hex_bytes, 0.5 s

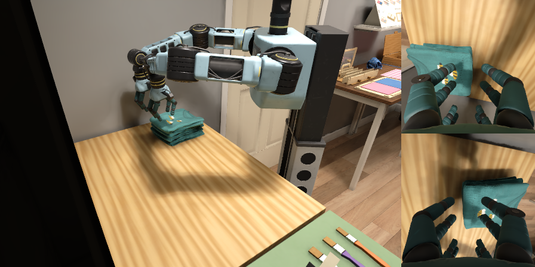R -231 485 1107, 13 99 5, 75 -14 65, 46, tips 19 -31 131, 19 31 131, -19 31 131, -19 -31 131. L -158 484 1015, 8 99 12, -76 14 -64, 45, tips 18 31 131, 19 -31 131, -19 -31 131, -19 31 131. Base. Camera 651, 0 50 87, 100 0 0

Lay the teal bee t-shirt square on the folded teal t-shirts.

7D67E87E481A80181C2A980069A8088009658078009668078006A580884F81F7DF7F080E80D2AB80097280380069A80780069B807800967808800800800
